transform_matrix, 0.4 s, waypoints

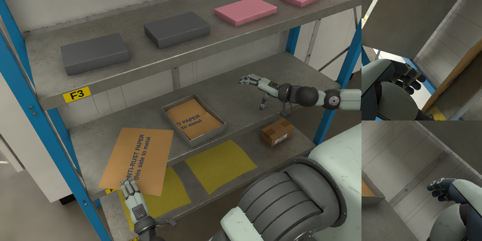R 564 -138 664, 58 33 -74, 68 30 67, 81, tips 12 -24 95, 18 102 96, 3 103 97, -10 104 94. L 482 382 549, 95 4 -31, -31 -1 -95, 69, tips 13 7 104, 18 -75 105, 3 -72 105, -10 -74 102. Camera -69 429 1336, 66 -29 -69, -46 -89 -6
right matrix: -0.443 0.684 0.579 0.564 0.895 0.299 0.332 -0.138 0.054 0.665 -0.745 0.664; gripper: 0.081; thumb: 0.012 -0.024 0.095; index: 0.018 0.102 0.096; middle: 0.003 0.103 0.097; ring: -0.010 0.104 0.094
left matrix: 0.043 -0.312 0.949 0.482 -0.999 -0.008 0.042 0.382 -0.006 -0.950 -0.312 0.549; gripper: 0.069; thumb: 0.013 0.007 0.104; index: 0.018 -0.075 0.105; middle: 0.003 -0.072 0.105; ring: -0.010 -0.074 0.102

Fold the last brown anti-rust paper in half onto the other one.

right matrix: -0.443 0.684 0.579 0.564 0.895 0.298 0.333 -0.138 0.055 0.665 -0.744 0.663; thumb: 0.013 -0.024 0.096
left matrix: 0.047 -0.310 0.950 0.492 -0.999 -0.007 0.047 0.377 -0.008 -0.951 -0.309 0.551; gripper: 0.041; thumb: 0.013 -0.008 0.104; index: 0.018 -0.061 0.105; middle: 0.003 -0.061 0.105; ring: -0.010 -0.060 0.102
